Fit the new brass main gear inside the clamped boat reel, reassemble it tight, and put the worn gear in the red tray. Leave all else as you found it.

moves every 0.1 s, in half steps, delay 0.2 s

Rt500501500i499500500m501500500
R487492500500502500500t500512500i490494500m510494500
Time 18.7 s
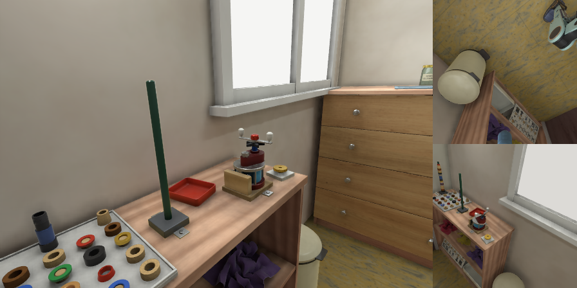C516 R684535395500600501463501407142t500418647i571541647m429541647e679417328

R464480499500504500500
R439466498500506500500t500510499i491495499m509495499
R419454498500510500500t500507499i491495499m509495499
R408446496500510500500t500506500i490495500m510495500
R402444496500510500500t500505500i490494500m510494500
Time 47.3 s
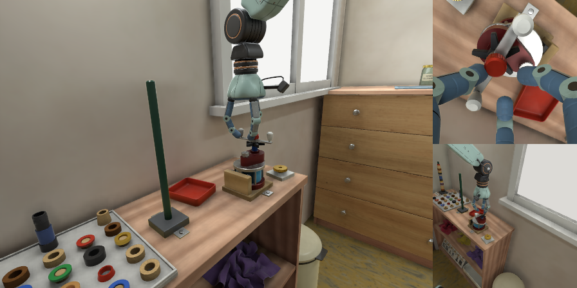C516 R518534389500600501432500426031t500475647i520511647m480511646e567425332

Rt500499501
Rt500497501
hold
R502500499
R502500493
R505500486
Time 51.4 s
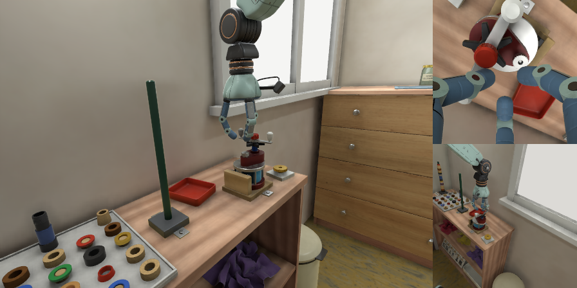C516 R516534387500600501432500426028t500480645i520511647m480511646e566426332

R538500487t500493502
R534500495t500490504
R526500505t500489504
R518502514t500493502
R511500524t500501500
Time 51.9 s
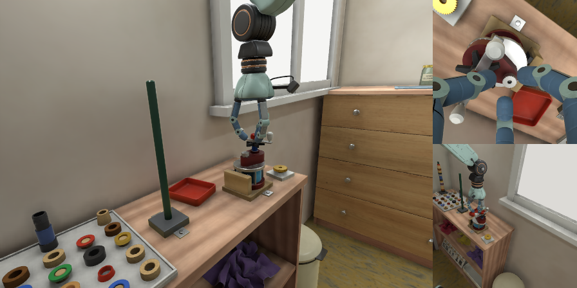C516 R524533383500600501432500426028t500479646i520511647m480511646e570422328

R498500531
R488502531
R490502520t500502499
hold
hold
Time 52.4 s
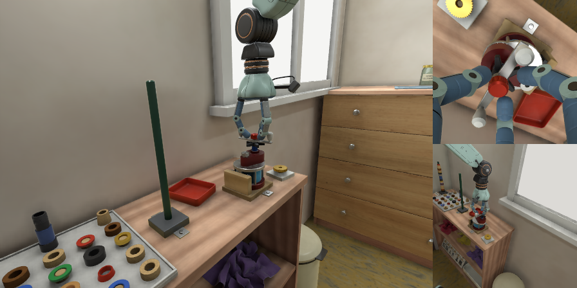C516 R525534389500600500432500426030t500476647i520511647m480511646e570424332

R500500500
hold
R500500500500496500500t500504500i495498500m504498500
R500500500500492500500
R500500500500488500500t500504500i495497500m504498500
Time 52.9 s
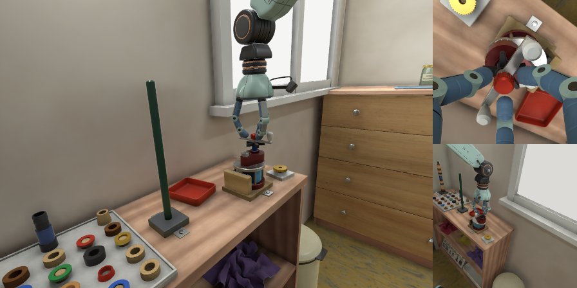C516 R524534390500600500432500426029t500478646i520511647m480511646e569424332

R500500500500486500500t500504500i495497500m504497500
R500500500500486500500t500504500i495497500m504497500
R500500500500486500500t500499500i499499499m504497500
R500500500500486500500t500503499i495497497m504498498
R500502500500486500500t500508496i489493494m510495494
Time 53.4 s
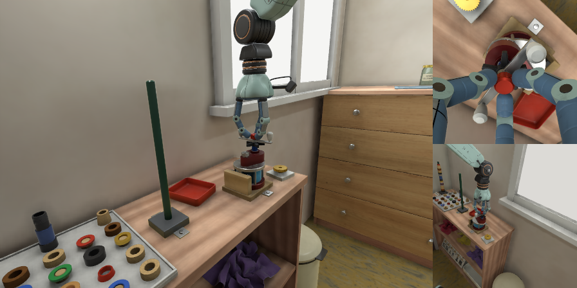C516 R524534390500600500441500420018t500483647i514508648m485508647e569424332

R500500500500486500500t500513494i485491491m514493491
R500498500500486500500t500510496i488493494m511494494
R500496500500486500500t500509496
R500496500500486500500m510494495
R500494500500490500500
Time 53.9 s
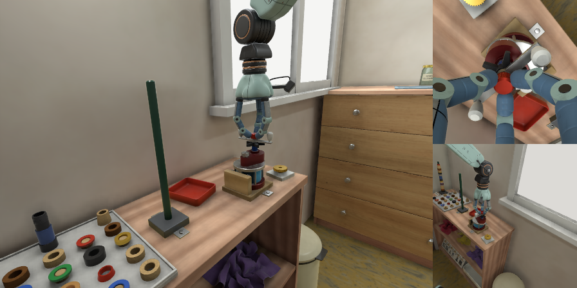C516 R524534390500600500452500412016t500483646i513507646m487508646e569424332

R500490500
R500490500500498500500
R500494500
hold
hold
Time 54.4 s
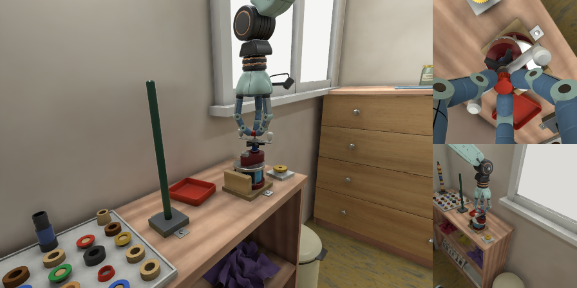C516 R524532390500600500459500409016t500483646i513507647m486508646e570424331

R495494486500512500500
R489490468500526500500
R481502444500546500500
R474522425500562500500
R471544417500568500500t500510496m511493494
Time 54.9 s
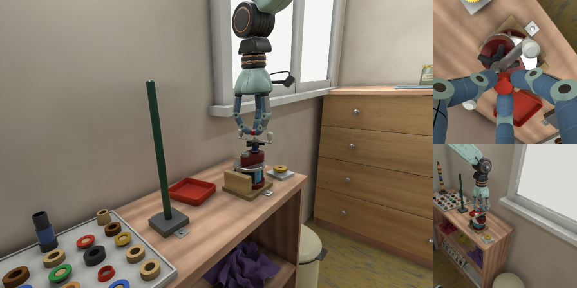C516 R523530387500600501450500413016t500483646i513507647m486508646e570422329

R473562420500568500500t500511495i487492493m512492493
R477578432500558500500t500512494i485491491m514491492
R481588444500548500500t500513493i484490490m515490491
R486594461500534500500
R492594476498522501500i485491491
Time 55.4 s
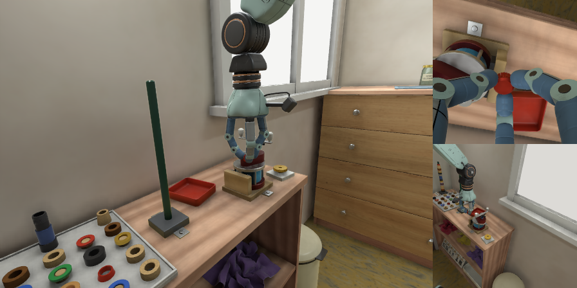C516 R516544367500600501411501455015t500484646i513507646m486508646e565423324

R496576488498512501500
R499552496
R500534497t500510495i487492493m513492493
R500522500t500508496i490493494m510493494
R500512500
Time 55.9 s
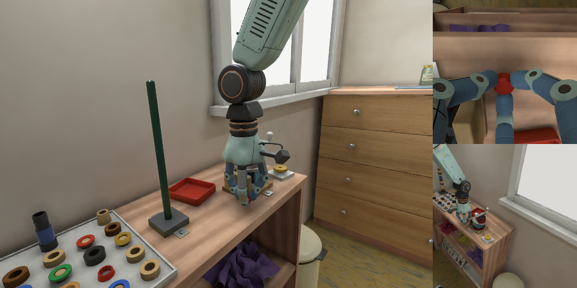C516 R514565361501600500404501472015t500484646i513508646m486508646e555433329

Rt500509496
Rt500511495i488493493m512493493
Rt500512495i487492493m513492493
Rt500510496i489493494m511494494
Rt500503499i496498499m504498499
Rt500499500i501501500m499500500
Rt500497500i503502500m497501500
Rt500495500i504502500m496502500
hold
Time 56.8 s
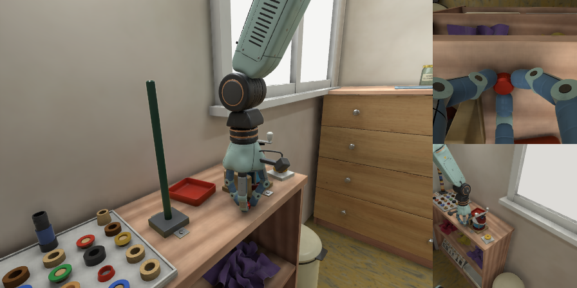C516 R514568361500600500404500472018t500482646i514508647m485508646e553434330

hold
Ri503501500m498501500
R500498500m498501500
R501480502t500501500m498501500
R500456503i502502500m499501500
R501430512500496500500
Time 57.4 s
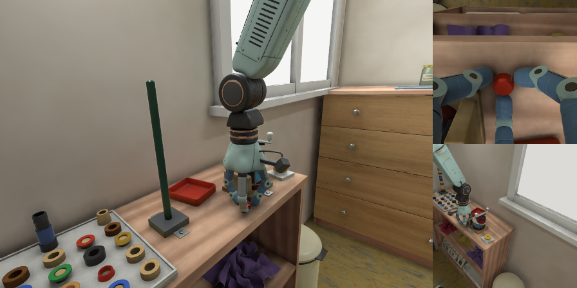C516 R514568361500600500404500472026t500478646i517510646m482510646e553434330

R501414522500490500500i500501500
R502410536500484500500t500503499i495497499m505498499
R501414549500480500500t500499500i501500500m500501500
R503422560500474500500t500503499i496498499m504498499
R502428570499470498500t500499501i501501501m499501501
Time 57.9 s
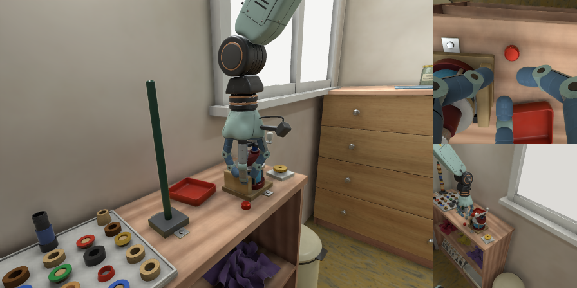C516 R514549365500600501406500466026t500479646i518511646m481510646e562425326

R503438578500468500500
R504448582500466500500i502501501
R504460582500464500500
R504474579502466499500
R503494558502476499500
